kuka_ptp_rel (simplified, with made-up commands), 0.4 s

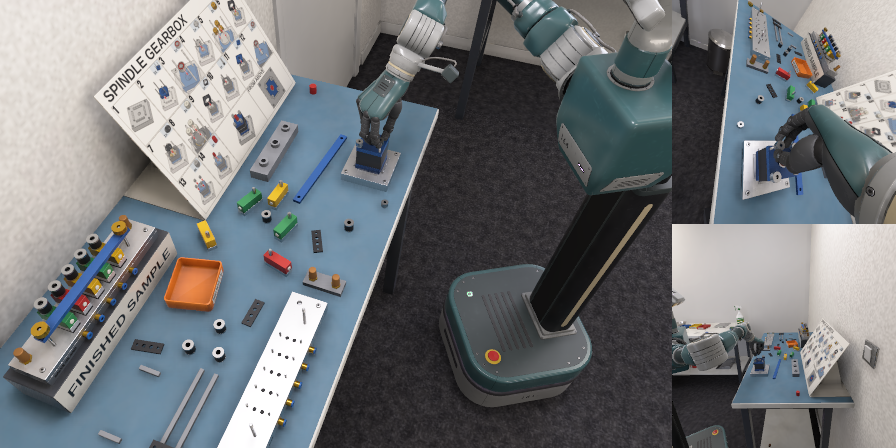R joints 126 59 -117 125 -94 53 -142, 475 -116 124, -1 1 -100, 86 51 0, 9, tips 15 36 124, 24 60 125, 6 59 125, -10 42 58, -22 41 53. Torso joints 602. Base. Camera 713 699 915, -11 -60 -79, -99 17 0

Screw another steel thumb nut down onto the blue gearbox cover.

PTP_REL {A1 -0.14, A2 0.14, A3 -0.02, A4 0.07, A5 -0.06, A6 -0.17, A7 -0.27}
GRIP(0.0)
SET_index({index_x -0.1, index_y -0.9, index_z 0.1})
